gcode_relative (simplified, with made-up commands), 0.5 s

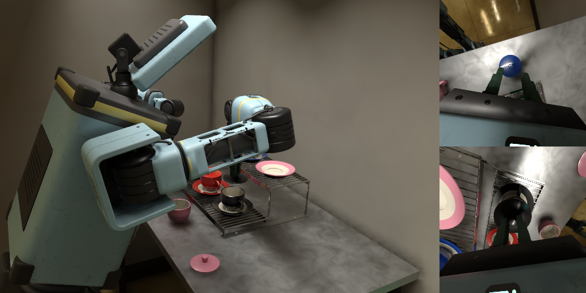R 467 24 179, 1 -1 -100, -88 -48 0, 18. L 305 363 140, -30 17 -94, 51 86 -1, 40. Base. Camera -167 -974 666, 47 82 -32, 87 -49 3

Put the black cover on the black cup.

T1 G91 G1 X-2.1 Y3.5 Z-3.9 A0.0 B0.0 C0.0 S0.5
